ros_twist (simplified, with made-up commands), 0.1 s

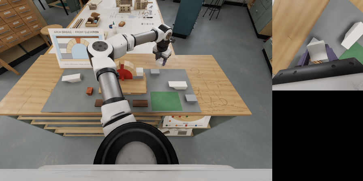R 834 -175 145, 14 -12 -98, -67 -74 0, 49. Base. Head 0 55. Camera 242 0 634, 57 0 -82, 0 -100 0

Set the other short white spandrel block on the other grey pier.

twist: {linear: {x: -0.010, y: 0.222, z: 0.077}, angular: {x: -0.01, y: 0.06, z: 1.20}}
gripper: {position: 0.040}
cmd_vel: {linear: {x: 0.000, y: 0.000}, angular: {z: 0.00}}
head: {pan: 0.00, tilt: 0.00}
